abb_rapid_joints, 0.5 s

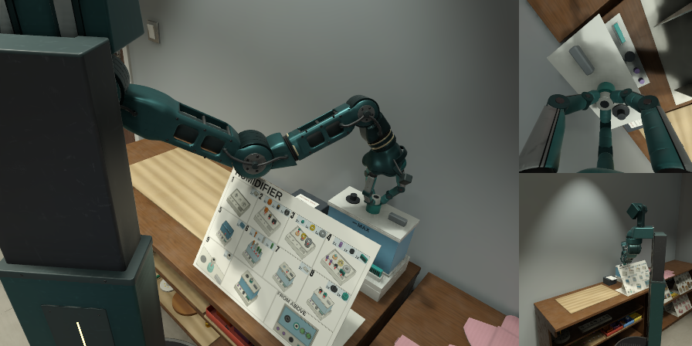R joints 78 55 64 -15 -80 -155, 191 -609 220, 6 -5 -100, 24 97 -3, 19, tips 0 -18 151, 14 8 151, -16 9 152. Torso joints 659. Base. Camera -594 -321 752, 85 1 -52, 4 -100 5
MoveAbsJ [77.7,55.1,64.3,-14.5,-80.0,-155.3], vmax, fine, tool0;
g_MoveTo 19.0;
Set_thumb [0.0,-18.4,151.2];
Set_index [14.5,8.4,151.0];
Set_middle [-15.8,9.1,151.6];
Set_torso [659.5];
Set_base [0.0,0.0,0.0];

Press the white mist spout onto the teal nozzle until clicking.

MoveAbsJ [77.8,55.4,64.4,-14.4,-81.1,-155.6], vmax, fine, tool0;
g_MoveTo 22.7;
Set_thumb [0.0,-20.5,151.7];
Set_index [16.4,9.9,152.0];
Set_middle [-17.5,10.5,152.2];
